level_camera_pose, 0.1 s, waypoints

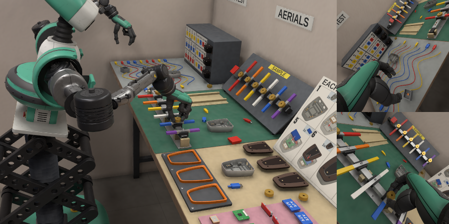R 53 597 1227, 0 100 0, 84 0 55, 17, tips 15 32 124, 23 64 125, 6 64 125, -10 43 56, -22 42 51. L -213 497 1901, 0 100 1, -99 0 16, 50, tips 15 -14 125, 24 -79 125, 7 -80 125, -10 -40 66, -21 -39 59. Base. Camera 670, 1 42 91, 100 -4 0
R513649557500600500584500555017t500500500i500500500m500500500r500500500l500500500 L447624725500600501401500516050t500500500i500500500m500500500r500500500l500500500 B500500500

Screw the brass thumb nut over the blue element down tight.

R513649557500600500600500491003t501517495i499492497m500490497l501500500 L447624725500600500401500517050t500501500
